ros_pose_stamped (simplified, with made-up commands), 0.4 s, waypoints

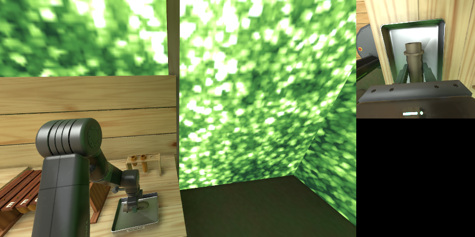R 210 -409 75, 4 2 -100, 46 -89 0, 38. Base. Camera -142 -90 808, 27 -87 -41, -96 -30 0
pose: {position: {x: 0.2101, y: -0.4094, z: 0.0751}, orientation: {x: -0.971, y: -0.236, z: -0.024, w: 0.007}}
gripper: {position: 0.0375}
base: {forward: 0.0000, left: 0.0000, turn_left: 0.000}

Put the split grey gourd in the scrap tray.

pose: {position: {x: 0.2100, y: -0.4092, z: 0.0340}, orientation: {x: -0.971, y: -0.238, z: -0.024, w: 0.007}}
gripper: {position: 0.0277}
base: {forward: 0.0001, left: 0.0001, turn_left: 0.000}
